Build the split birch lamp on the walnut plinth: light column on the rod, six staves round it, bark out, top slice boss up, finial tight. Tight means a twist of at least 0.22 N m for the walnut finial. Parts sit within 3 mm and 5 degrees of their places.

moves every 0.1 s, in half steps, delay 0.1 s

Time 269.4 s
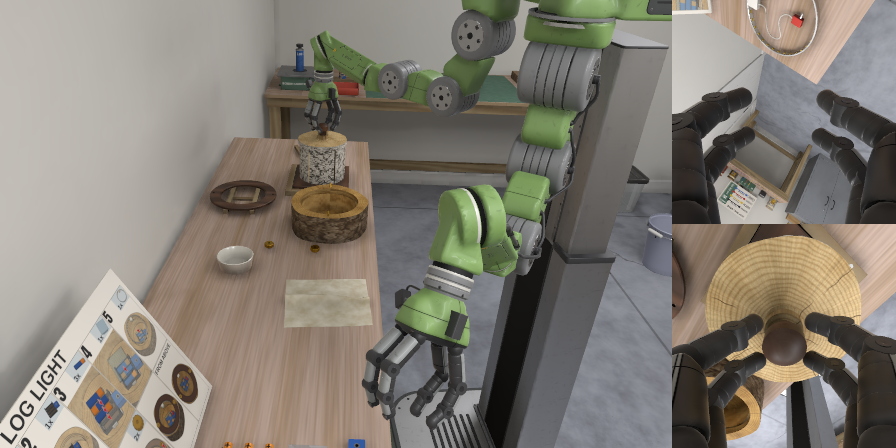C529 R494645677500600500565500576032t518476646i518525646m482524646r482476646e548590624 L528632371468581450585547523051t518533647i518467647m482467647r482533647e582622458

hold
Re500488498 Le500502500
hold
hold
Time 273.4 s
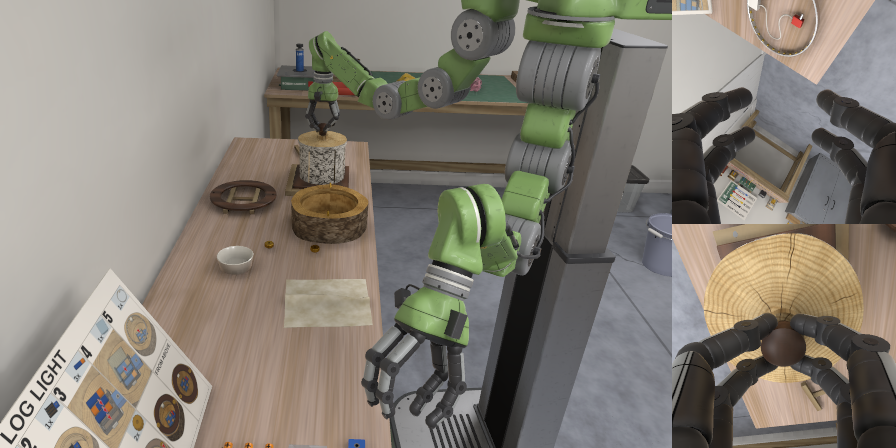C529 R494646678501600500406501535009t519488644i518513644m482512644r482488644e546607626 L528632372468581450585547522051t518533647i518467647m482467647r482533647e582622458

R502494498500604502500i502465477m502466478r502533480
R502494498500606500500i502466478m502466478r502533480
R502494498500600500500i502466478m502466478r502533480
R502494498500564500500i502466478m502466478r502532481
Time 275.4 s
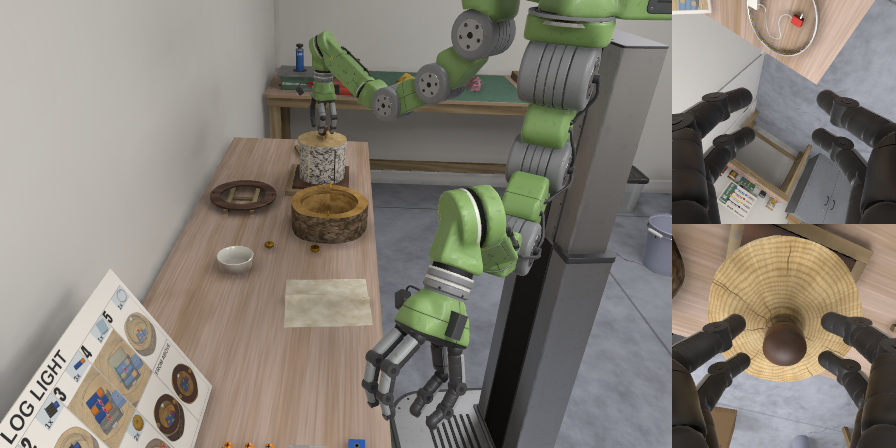C529 R494645677500600500466500594060t519462646i518538646m482539647r482461647e545609627 L528632372468581450585547523051t518533647i518467647m482467647r482533647e582622458

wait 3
R502494498
R502486500
R504478499
R504460499
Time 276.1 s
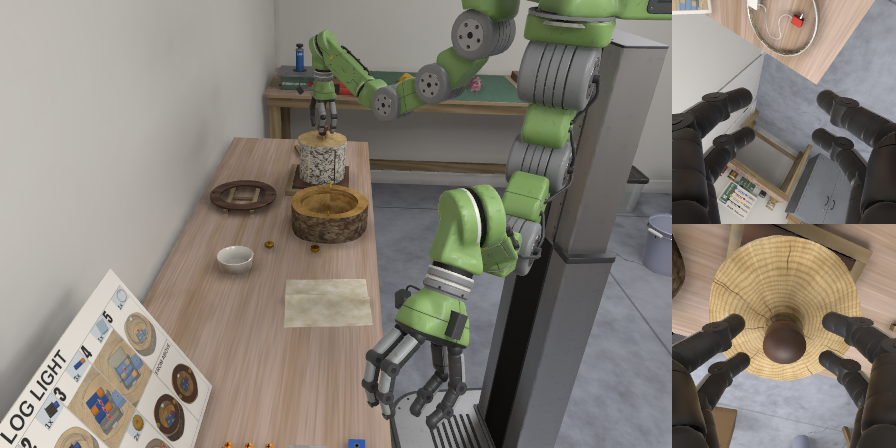C529 R494643678500600500466500594061t519462646i518538646m482539647r482461647e545607627 L528632371468581450585547523051t518533647i518467647m482467647r482533647e582622458

R506444499502500502500
R512432502507498505500
R519426507512496511500
R528436512519494518500e530494486
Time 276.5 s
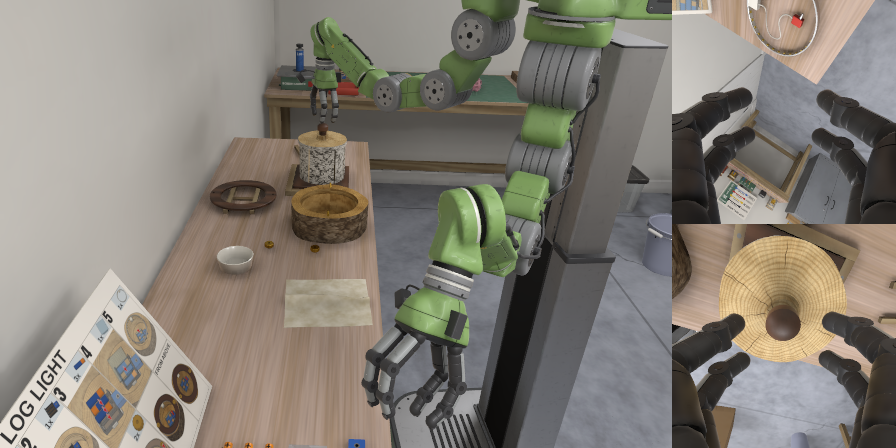C529 R495631678497600503465496593061t519462646i518538646m482539647r482461647e547599626 L528632372468581450585547523051t518533647i518467647m482467647r482533647e582622458

R537456517525494521500e541522476
R547478522529492522500e552544471
R552492525533492522500e556562466 Le498502498
R556498527537492521500
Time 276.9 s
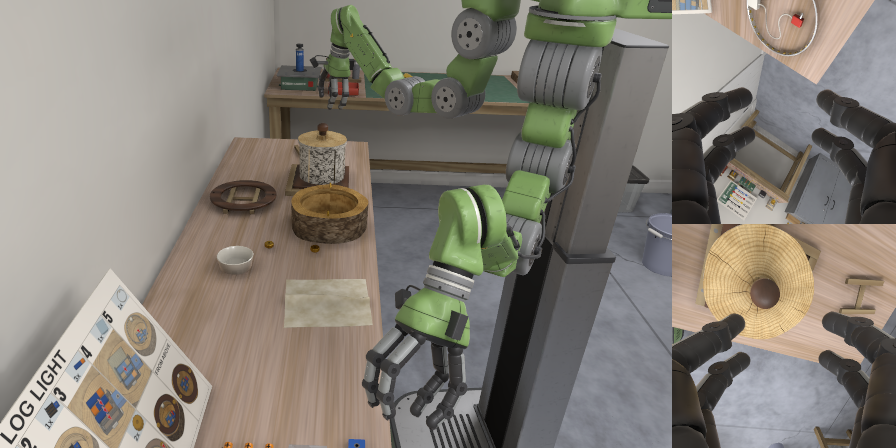C529 R503623683481596522462472588061t519462646i518538646m482539647r482461647e558608620 L528632371468581450585547523051t518533647i518467647m482467647r482533647e582622458

R556500527539492519500
R556502523538492513500
R555502521535492507500
R555502519527494502500
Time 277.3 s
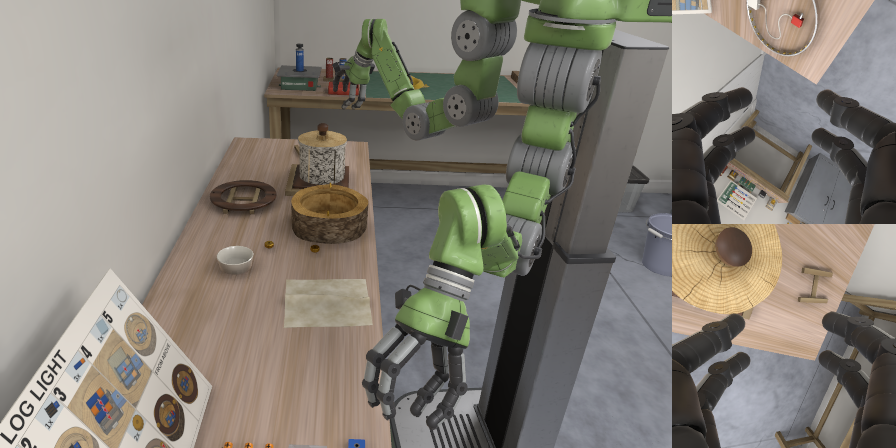C529 R514623689467583546462444574061t519462646i518538646m482539647r482461647e570621611 L528632371468581450585547523051t518533647i518467647m482467647r482533647e582622458

R553500519520496497500
R545500518511496492500
R536500513501498490500
R526500511495498491500
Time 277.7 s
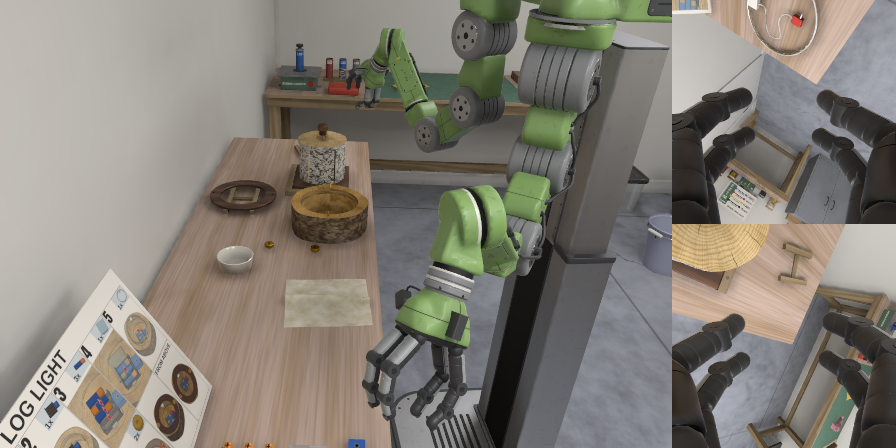C529 R524623693468578554458437565061t519462646i518538646m482539647r482461647e574623609 L528632371468581450585547523051t518533647i518467647m482467647r482533647e582622458

R515498508495498493500
R508500503495500495500
R504498499
hold
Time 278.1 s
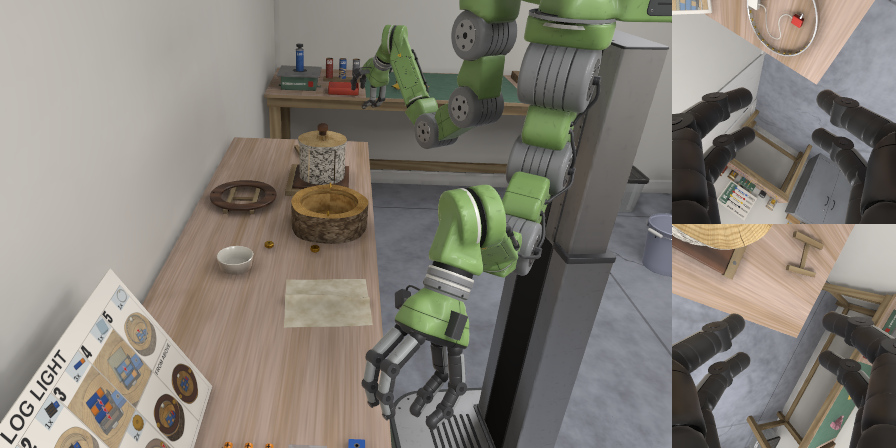C529 R527623694471581551454441567061t519462646i518538646m482539647r482461647e574622610 L528632371468581450585547523051t518533647i518467647m482467647r482533647e582622458

hold
hold
hold
hold
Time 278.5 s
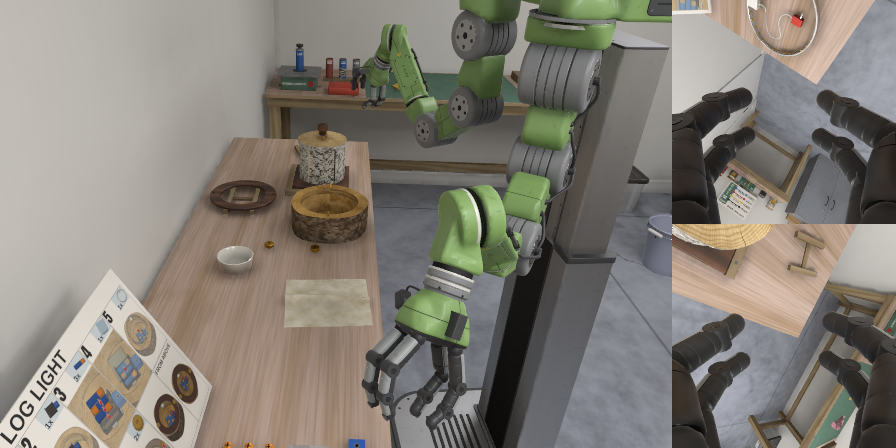C529 R527623694471581551454441567061t519462646i518538646m482539647r482461647e574622611 L528632371468581450585547523051t518533647i518467647m482467647r482533647e582622458

hold
hold
hold
hold
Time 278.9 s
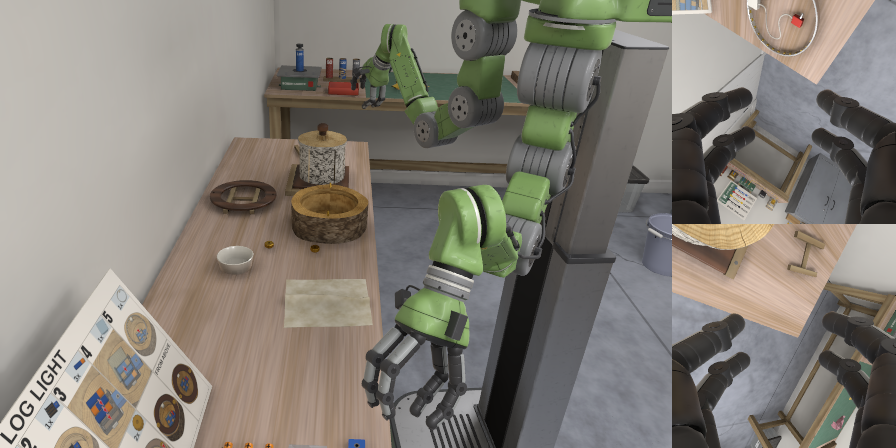C529 R527623694471581551454441567061t519462646i518538646m482539647r482461647e574622611 L528632371468581450585547523051t518533647i518467647m482467647r482533647e582622458

done
